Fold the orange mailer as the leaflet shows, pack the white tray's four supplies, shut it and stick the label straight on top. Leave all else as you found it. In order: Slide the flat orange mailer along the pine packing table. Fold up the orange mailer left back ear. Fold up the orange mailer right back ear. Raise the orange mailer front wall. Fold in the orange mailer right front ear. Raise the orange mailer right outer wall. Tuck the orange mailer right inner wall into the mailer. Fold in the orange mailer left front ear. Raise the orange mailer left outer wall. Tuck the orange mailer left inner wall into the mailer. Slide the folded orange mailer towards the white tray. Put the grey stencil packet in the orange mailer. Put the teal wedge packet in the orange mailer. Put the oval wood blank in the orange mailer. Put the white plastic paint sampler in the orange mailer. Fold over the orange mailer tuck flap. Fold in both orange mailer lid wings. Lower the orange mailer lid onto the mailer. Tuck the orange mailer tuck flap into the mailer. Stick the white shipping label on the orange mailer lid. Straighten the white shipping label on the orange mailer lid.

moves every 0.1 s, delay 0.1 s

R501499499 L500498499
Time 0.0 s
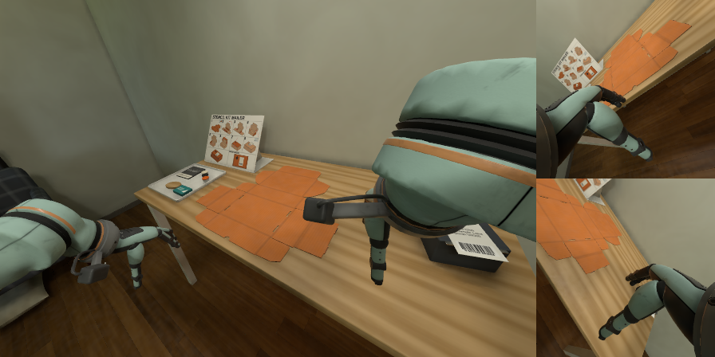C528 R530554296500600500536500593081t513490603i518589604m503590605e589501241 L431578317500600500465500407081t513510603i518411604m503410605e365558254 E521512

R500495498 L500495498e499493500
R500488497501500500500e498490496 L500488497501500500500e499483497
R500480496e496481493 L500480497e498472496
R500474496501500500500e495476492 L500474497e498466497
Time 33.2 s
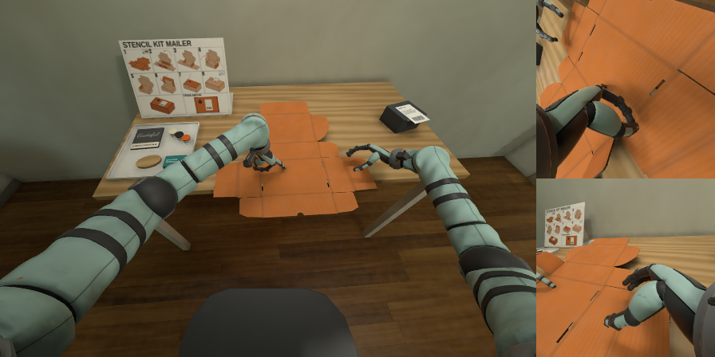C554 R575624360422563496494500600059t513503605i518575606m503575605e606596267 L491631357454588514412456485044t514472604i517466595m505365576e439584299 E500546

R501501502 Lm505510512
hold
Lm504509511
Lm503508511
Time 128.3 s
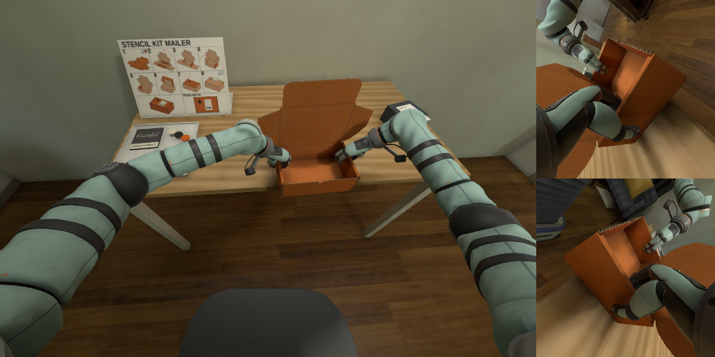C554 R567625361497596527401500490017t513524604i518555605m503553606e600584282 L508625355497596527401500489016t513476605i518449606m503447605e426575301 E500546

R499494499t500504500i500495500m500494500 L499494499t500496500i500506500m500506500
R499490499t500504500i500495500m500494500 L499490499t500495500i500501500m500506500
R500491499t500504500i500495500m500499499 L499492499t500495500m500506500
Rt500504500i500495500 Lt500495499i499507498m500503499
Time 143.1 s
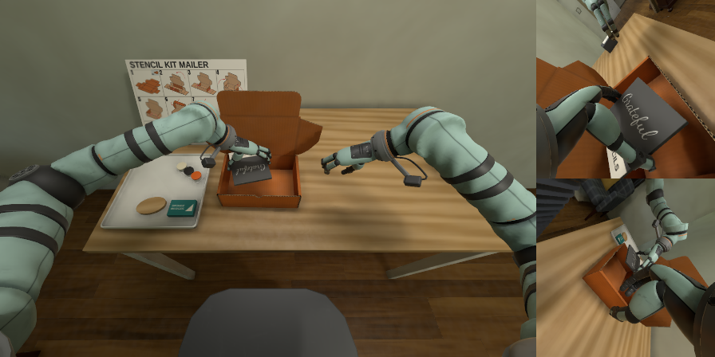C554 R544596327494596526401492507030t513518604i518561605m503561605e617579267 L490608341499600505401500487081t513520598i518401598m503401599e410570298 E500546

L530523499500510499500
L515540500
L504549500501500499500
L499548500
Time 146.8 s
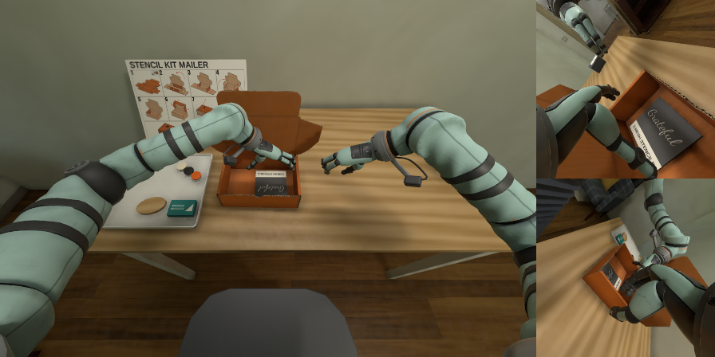C554 R544596327494596526401492507030t513518604i518561605m503561605e617580267 L501609340501600506400501500081t513527593i518395594m503394595e417571301 E500546

hold
hold
L474497491501485501500t500495503i500506504m500506504
L449496484502469502500t500489507i500511508m500511508
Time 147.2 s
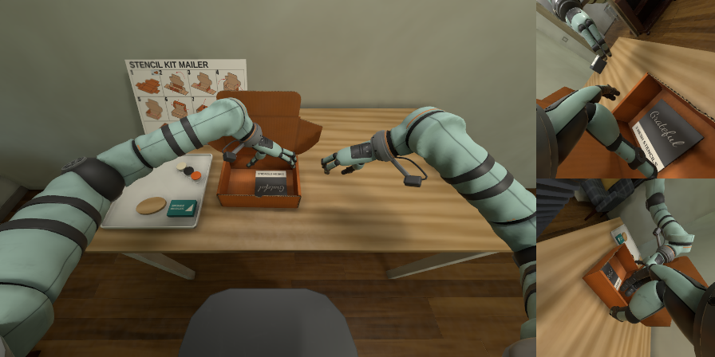C554 R544596327494596526401492507030t513518604i518561605m503561605e617579266 L500609340501600505400501497081t513527593i518395594m503394595e412570298 E500546

L441496480502465501500t500488507i500512508m500512508e442495469
L441497480502465501500i500512507m500512507
L442497481502464501500t500495503m500506503
L443498482501464501500t500497502i500506503m500505502
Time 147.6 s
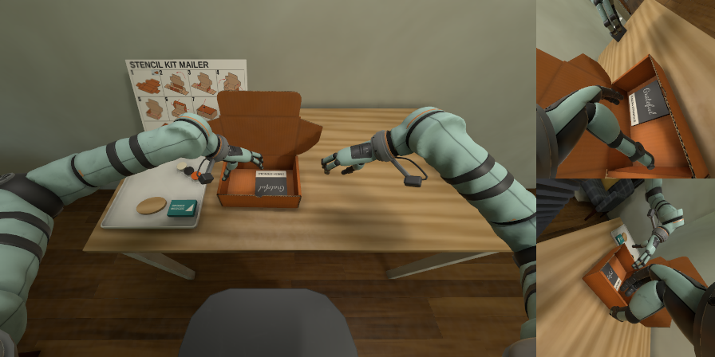C554 R544596327494596526401492507030t513518604i518561605m503561605e618580267 L475608333495600508415500447081t513515600i518408603m503407604e388567284 E500546

L444499482500464502500t500497502m500504501
L443503482500464502500t500495502m500504501
L445513482501464502500m501500500
L449524483500464502500t500491503i500504502m500502501
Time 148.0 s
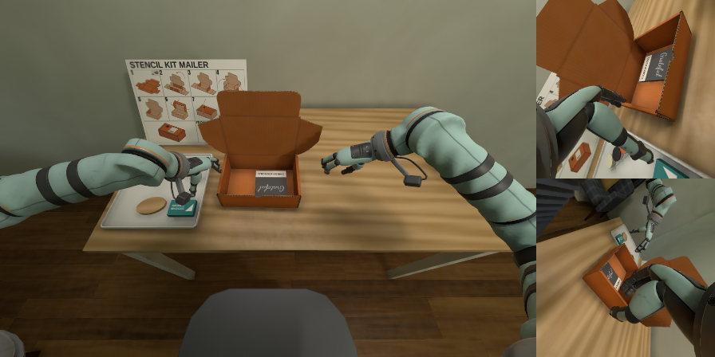C554 R544596327494596526401492507030t513518604i518561605m503561605e617580267 L450609325490599505456500410081t513511603i518412605m503412605e375562268 E500546

L456534485500468502500t500499500i499500500m500501500
L464538487500473503500t500495501i500503501m500503500
L479527492500484502500t500501500i500498500m500501500
L493513497t500501500
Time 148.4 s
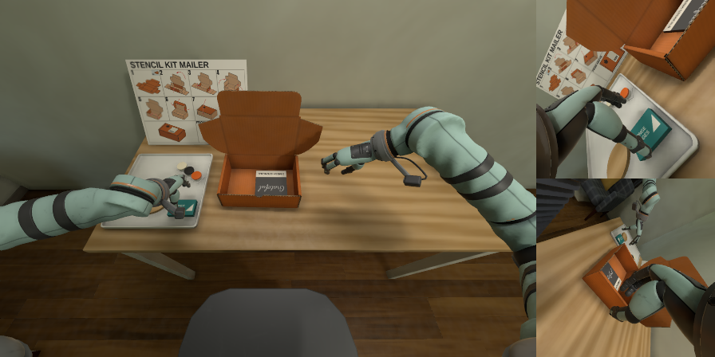C554 R544596327494596526401492507030t513518604i518561605m503561605e617580267 L432624319487599500498500400080t513507604i518414605m504414605e372567260 E500546

Lm500499500
hold
hold
hold
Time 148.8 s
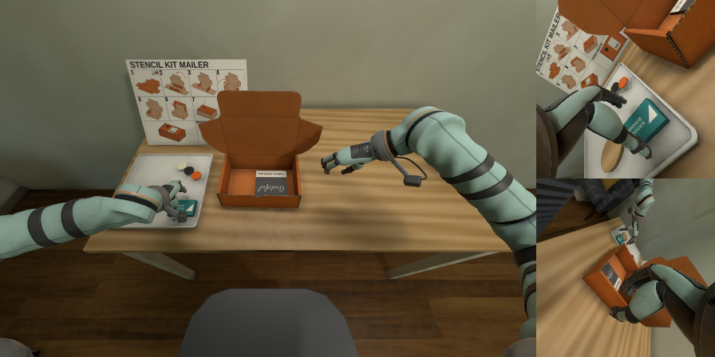C554 R544596327494596526401492507030t513518604i518561605m503561605e617580267 L431626319486599500500500400081t513509604i518415606m504413605e372567260 E500546

hold
L501499499
hold
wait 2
L501508499500499500500t500495501i500503500m500505500
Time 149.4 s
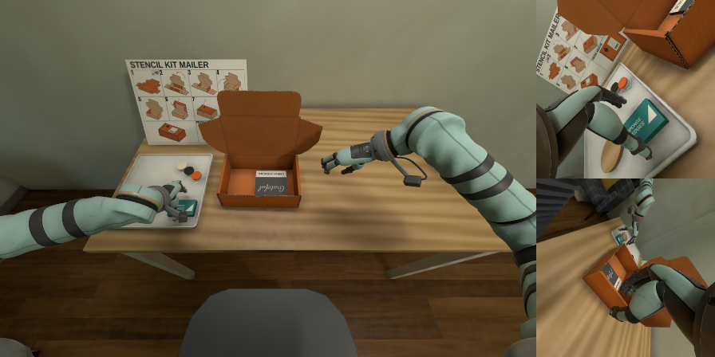C554 R544596327494596526401492507030t513518604i518561605m503561605e617580267 L432626319486599500500500400081t513509604i518415606m504413605e372568260 E500546

L501518500i500503500
L500518500t500494500i500502499m500505500
L500513499t500496500i500498499m500504500
L500506499t500497500i500497498m500503500
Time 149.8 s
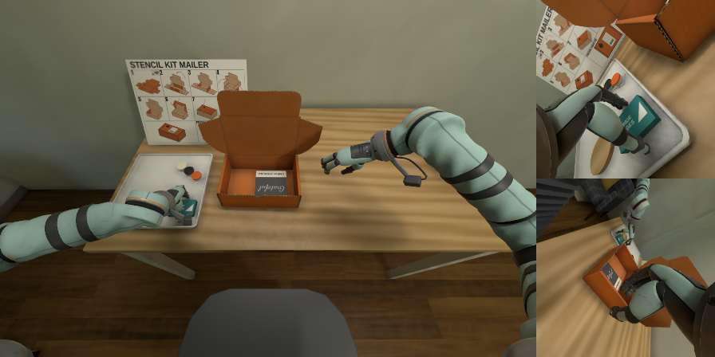C554 R544596327494596526401492507030t513518604i518561605m503561605e617580267 L432633319486599499501499400070t513502605i518421607m504418605e374573260 E500546

Li500496498
Lt500496500i500495499
L500500499t500492501i500499500m500502500
Lt500488500i500502500m500504500
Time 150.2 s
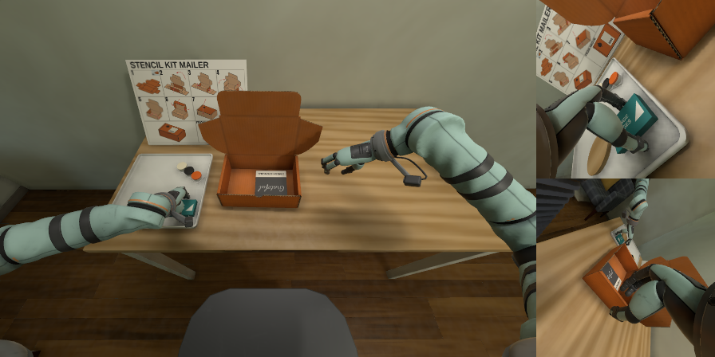C554 R544596327494596526401492507030t513518604i518561605m503561605e617580267 L432634319486599500501500400067t513499605i517419607m504421605e374573260 E500546

Lt500483500i500507501m500506500
Lt501481499i500510501m500506500
Lt501483498i500512500m500507499
Lt501486497i501513499m500509499
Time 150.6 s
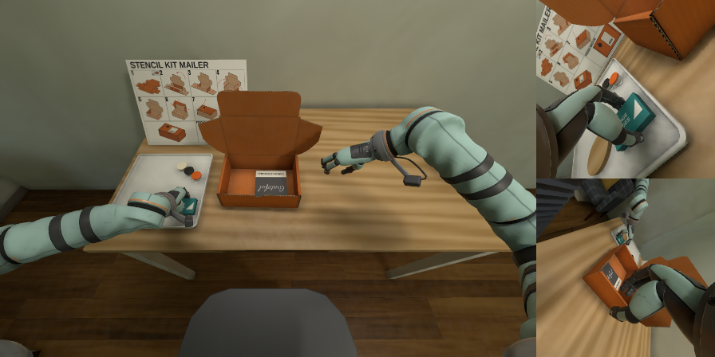C554 R544596327494596526401492507030t513518604i518561605m503561605e617580267 L432633319486599500501500400050t513486605i517422607m504424605e374573260 E500546

Lt501487498i501514499m500512499
Lt500487497m500513498
L499497498t500485497i500513499
L499491498t500484497
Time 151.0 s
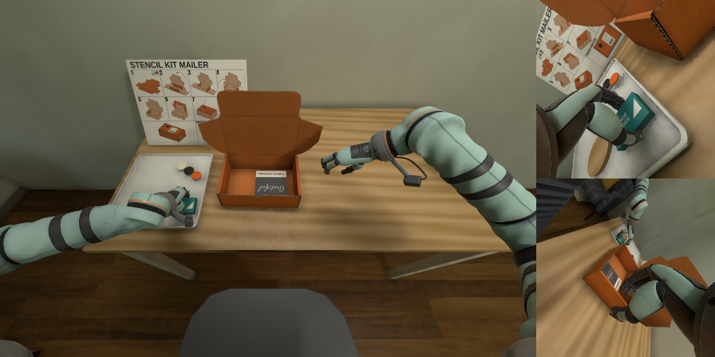C554 R544596327494596526401492507030t513518604i518561605m503561605e617580267 L432633319486599500501500400048t513488604i517427606m503427605e374573260 E500546

L500481499t500482497i500509499m500510499
L501474499
L500480499
hold
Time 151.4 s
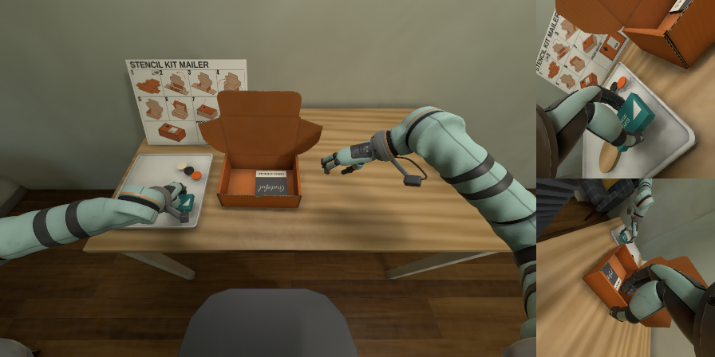C554 R544596327494596526401492507030t513518604i518561605m503561605e617580267 L432625319486599500501500400048t512488604i517427605m503428605e373568261 E500546

hold
hold
L515478505500513500500
L532458510500527499500
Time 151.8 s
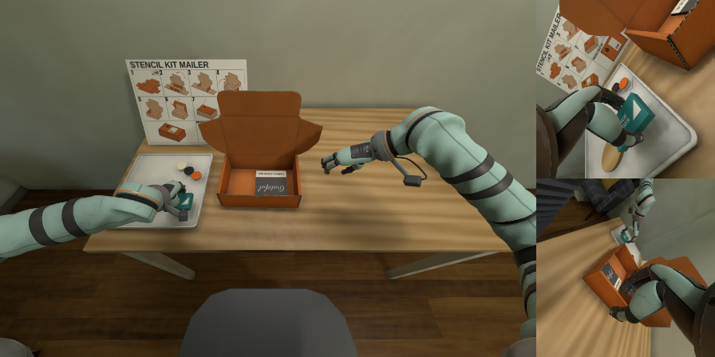C554 R544596327494596526401492507030t513518604i518561605m503561605e617580267 L435621320486599501493500400048t512488604i517427605m503428605e373566262 E500546

L543458514500534498500
L551467516499538498500
L557479517499540498500
L560490517500540498500
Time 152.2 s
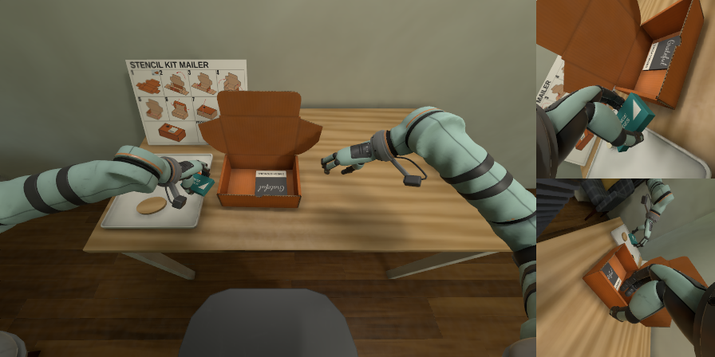C554 R544596327494596526401492507030t513518604i518561605m503561605e617580267 L456608327490599506441499419048t512488604i517427605m503428605e379563275 E500546

L561495517501540499500
L562497517501539499500
L562498517502539499500
L561500517502539499500
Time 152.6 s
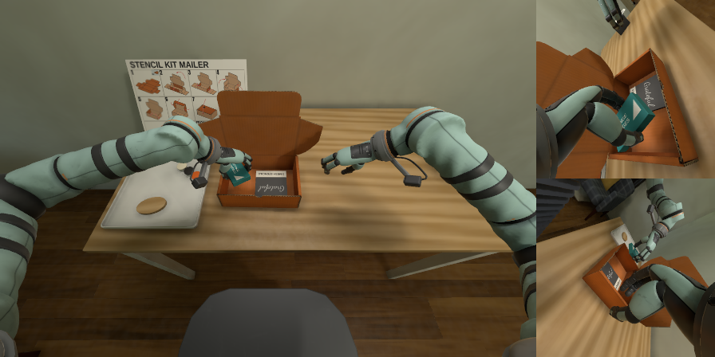C554 R544596327494596526401492507030t513518604i518561605m503561605e617579267 L483607335496599511406499466048t512488604i517427605m503428605e397567292 E500546

L557510516502532500500
L548524513502523499500
L528543508502513499500
L509556503
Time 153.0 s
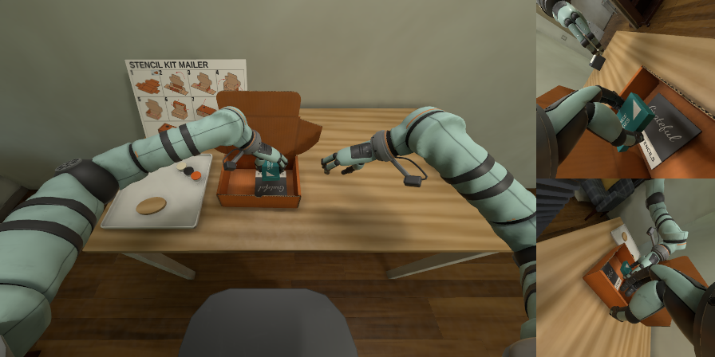C554 R544596327494596526401492507030t513518604i518561605m503561605e617579267 L502618341500599513400500502048t512488604i517427605m503428605e417574299 E500546

L500544500
L499524498
L499510498
L500502499500500500500
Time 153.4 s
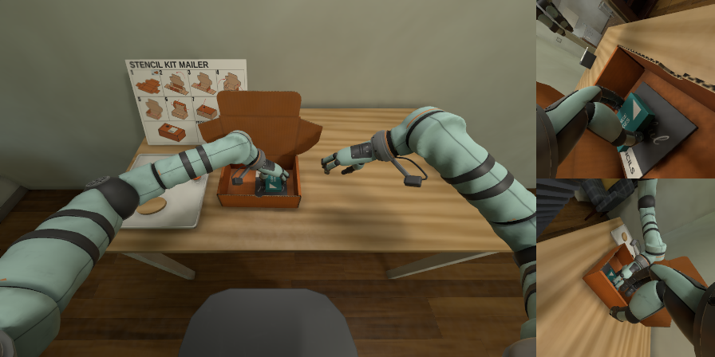C554 R544596327494596526401492507030t513518604i518561605m503561605e617579267 L503631341501599514400500503048t512488604i517427605m503428605e420582297 E500546

hold
L499499499
hold
hold
hold
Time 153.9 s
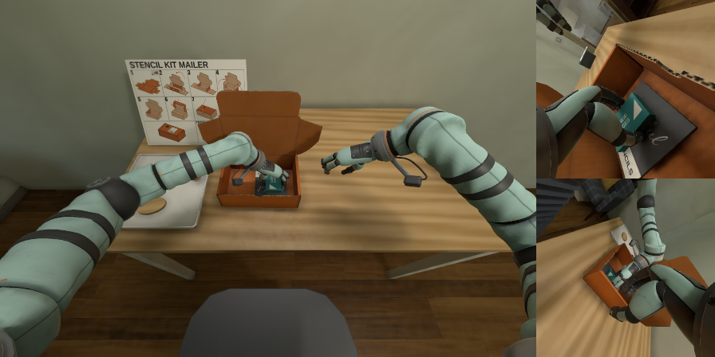C554 R544596327494596526401492507030t513518604i518561605m503561605e617580267 L503632341500599514400500503048t512488604i517427605m503428605e420582297 E500546

L498499499
hold
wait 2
Lt500490499i500504500m501505500
Lt501500500i500501500m500501500
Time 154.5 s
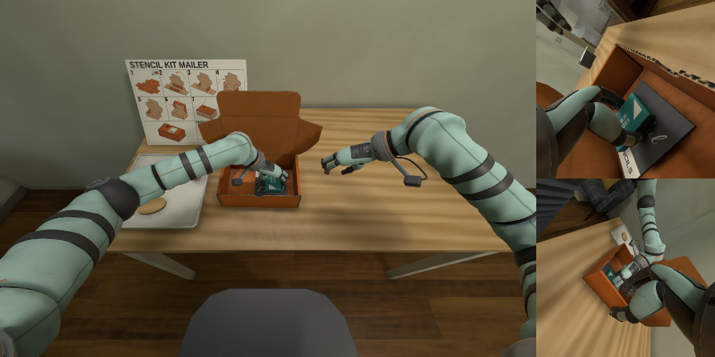C554 R544596327494596526401492507030t513518604i518561605m503561605e617580267 L503632342500599514400500503048t512488604i517427605m503428605e420582296 E500546

Lt500501500i500499500m500499500
Lt500501500i500498500m500498500
Lt500501500i500497500m500498500
Lt500502500i500497500m500497500
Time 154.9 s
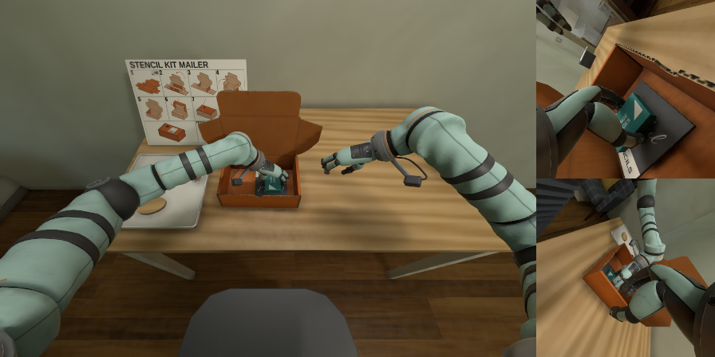C554 R544596327494596526401492507030t513518604i518561605m503561605e617580267 L503632341501599514400500503053t512491605i517425605m504426605e420582296 E500546

Lt500511500i500491500m500492500
Lt500516500i500485499m500487500
Lt500517499i501480495m500485499
Li501490497m500491499
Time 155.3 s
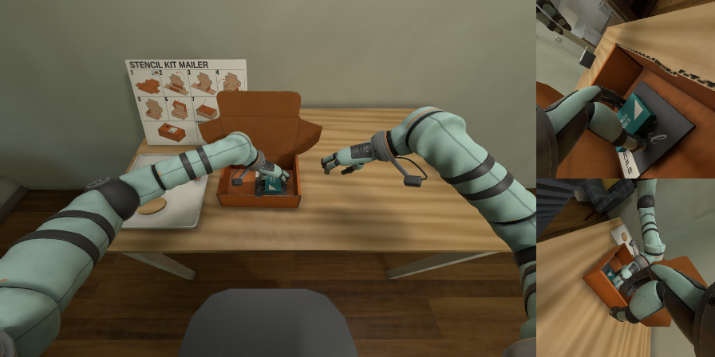C554 R544596327494596526401492507030t513518604i518561605m503561605e617580267 L503632341500599514400500503080t512505605i517411604m504414605e420582296 E500546

Li500499500m500497500
Li500504502
Li500504502
hold
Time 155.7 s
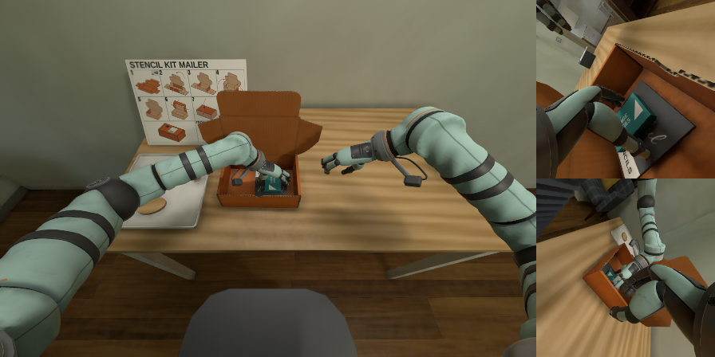C554 R544596327494596526401492507030t513518604i518561605m503561605e617579267 L503632341500599514400500503081t512510603i518410604m504410605e420582296 E500546

hold
hold
L499483498
L499456498
L492442496500498500500
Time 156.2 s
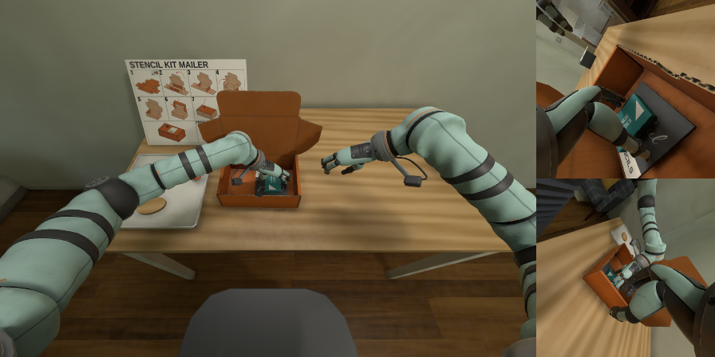C554 R544596327494596526401492507030t513518604i518561605m503561605e617579267 L503626341500599514400500502081t512510603i518411604m504411605e418577298 E500546

L478445493500494500500
L462461491499485500500
L448482489498474499500
L440495488498467499500e448493469
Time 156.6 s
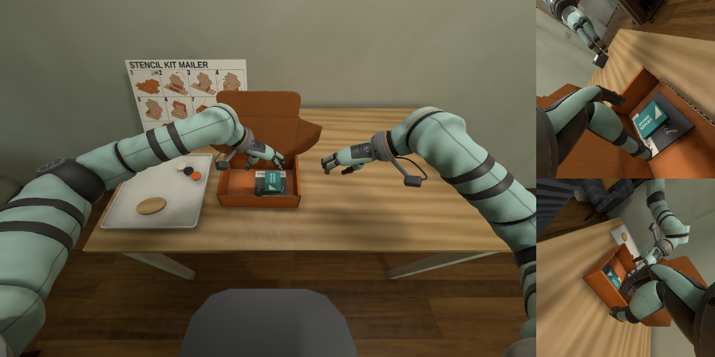C554 R544596327494596526401492507030t513518604i518561605m503561605e617580267 L491607339498599514401500485081t512510603i518411604m504411605e401567294 E500546

L438498488498465499500e452493465
L438499487498464500500e457489464
L439500487498464500500
L439502488499464500500
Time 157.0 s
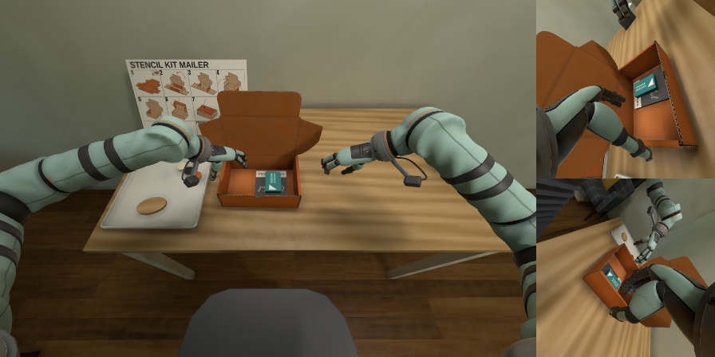C554 R544596327494596526401492507030t513518604i518561605m503561605e617580267 L464607333494599509423501437081t512510603i518411604m504411605e382563278 E500546

L439506488499464499500
L439510487499464499500
L440514486499465499500
L441516486499464499500
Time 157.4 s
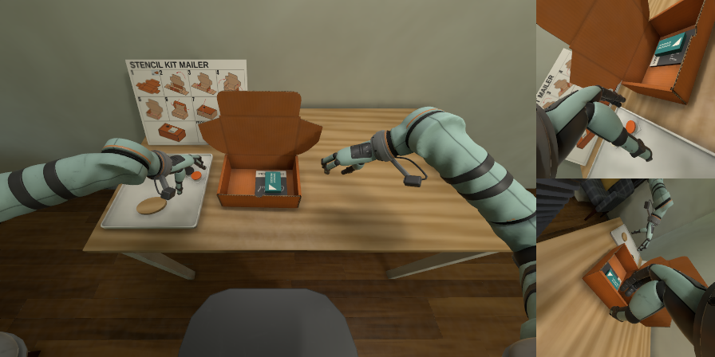C554 R544596327494596526401492507030t513518604i518561605m503561605e617580267 L438610328493600504466501406081t512510603i518411604m504411605e370556261 E500546

L440517487499464500500
L443521487500468500500
L449527488500474500500
L463525491500482500500
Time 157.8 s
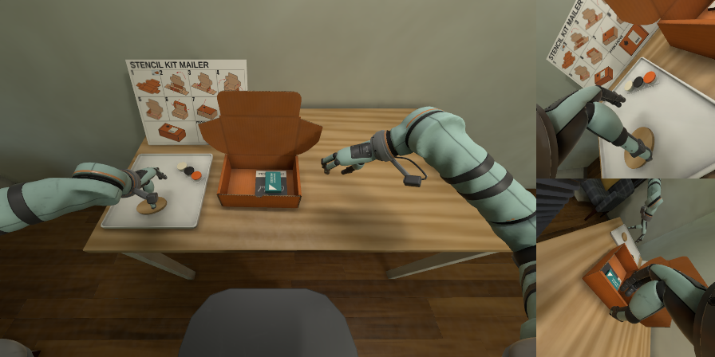C554 R544596327494596526401492507030t513518604i518561605m503561605e617580267 L413620323494600499515500401081t512510603i518411604m504411605e366553250 E500546

L483515495
L496506498500498501500
hold
L500499499
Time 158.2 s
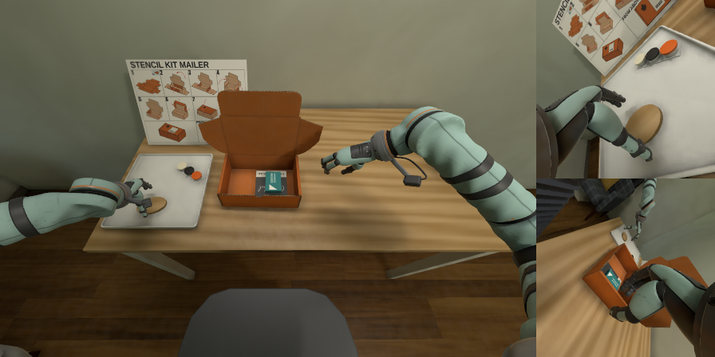C554 R544596327494596526401492507030t513518604i518561605m503561605e617580267 L406626321494600498526500404081t512510603i518411604m504411605e366554249 E500546

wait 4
L501499499
hold
L501498499
hold
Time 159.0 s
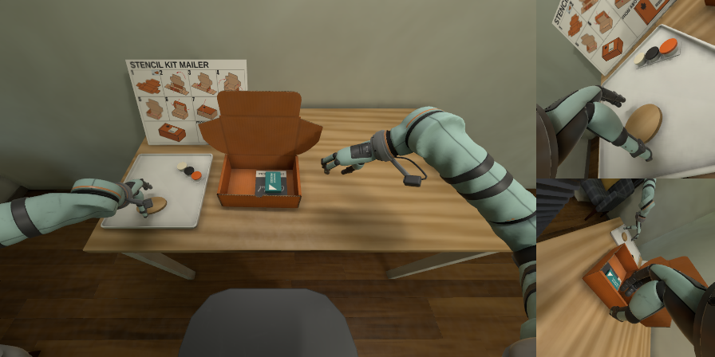C554 R544596327494596526401492507030t513518604i518561605m503561605e617580267 L406626321494600498527500404081t512510603i518411604m504411605e366554249 E500546

hold
L500508500500501499500t500499501i500503501m500503500
L500517500500502499500t500497501i500505501m500505500
L500518500500502499500t500496501i500504501m500505500
L500513499t500494501i500505500m500505500
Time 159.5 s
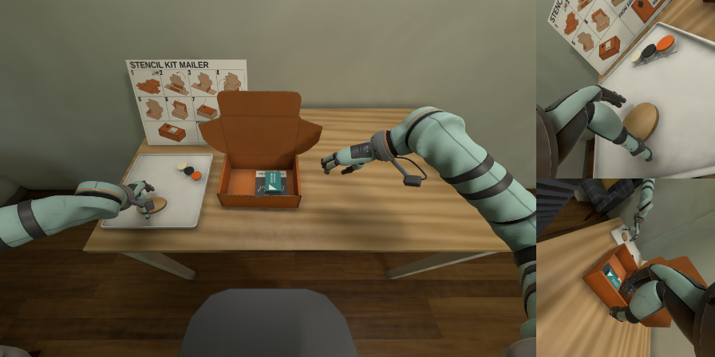C554 R544596327494596526401492507030t513518604i518561605m503561605e617580267 L406631322495600498525499403081t512509604i518415605m504414605e367558249 E500546

L501506499
Lt500496501i500504500
Lt500489502i500508501m500506501
L500500499500500500500
